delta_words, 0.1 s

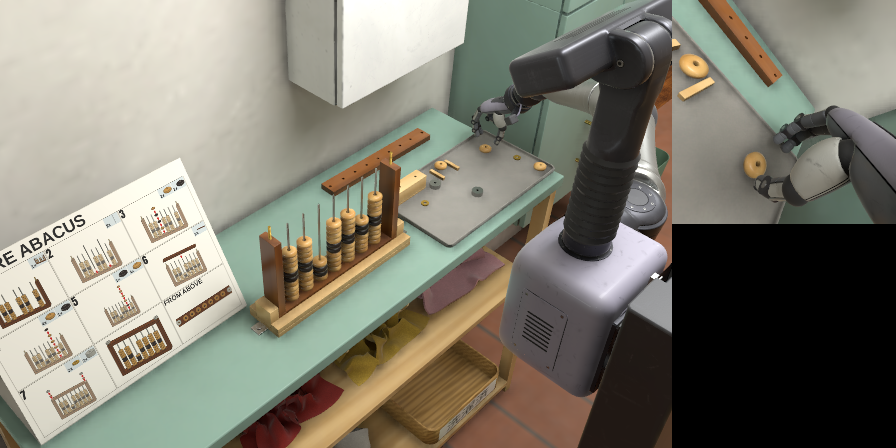R 343 1039 1471, 0 100 0, -70 0 72, 36, tips 12 15 104, 20 64 105, 6 64 105, -8 34 55. Base. Camera 1086, 0 66 75, 100 0 0

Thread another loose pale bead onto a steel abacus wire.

R down 3 close 1t500500500i500500500m500499500r500500500 B500500500
